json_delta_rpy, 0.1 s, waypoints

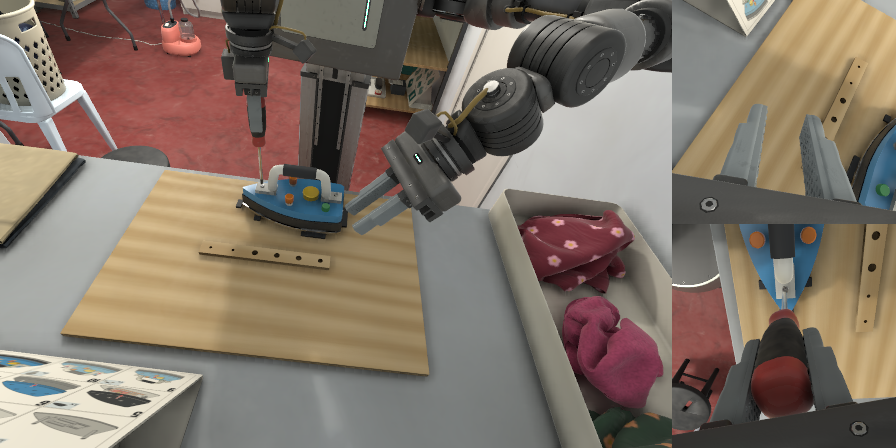R 408 -72 1024, 0 0 -100, 96 27 0, 29. L 606 141 1039, 30 -64 -71, -91 -42 0, 26. Camera 917 126 1367, -66 -3 -75, -17 98 11

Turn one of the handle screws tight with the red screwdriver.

{"right": {"position": {"x": 0.6, "y": -1.1, "z": -0.1}, "rotation": {"roll": 0.0, "pitch": 0.0, "yaw": 32.0}, "grip": 0.00}, "left": {"position": {"x": -0.1, "y": -0.9, "z": 0.3}, "rotation": {"roll": 0.0, "pitch": -0.1, "yaw": 0.2}}}
